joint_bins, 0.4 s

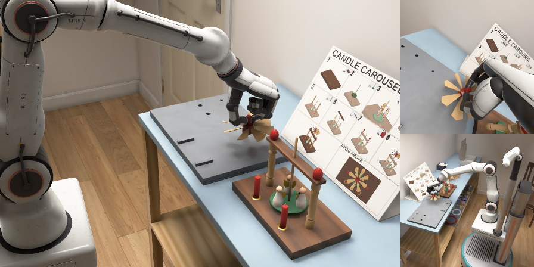R joints -5 6 109 -8 33 -9, 653 73 921, 0 0 -100, 100 9 0, 2, tips 24 48 154, 26 80 157, 9 64 89, -15 60 80, -31 59 73. Torso joints 378. Base. Camera 129 -967 1609, 29 80 -53, 94 -34 0

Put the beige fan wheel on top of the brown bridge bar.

137 117 102 124 171 103 0 128 128 128 128 128 128 128 128 128 128 128 128 128 128 128 128 128 128 128
